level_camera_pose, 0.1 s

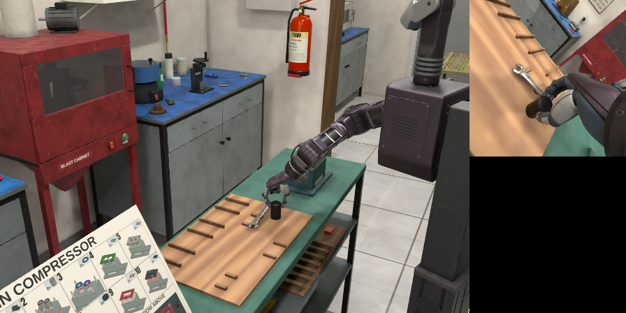R 132 717 1299, 1 100 0, -97 1 26, 27, tips 12 19 104, 20 58 105, 5 58 105, -8 34 51, -18 34 47. Base. Camera 775, 0 39 92, 100 0 0
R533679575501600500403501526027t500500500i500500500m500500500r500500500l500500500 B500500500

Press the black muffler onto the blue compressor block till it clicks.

R533679575501600500403501526012t502517496i499491498m500491497r500500498l500500498
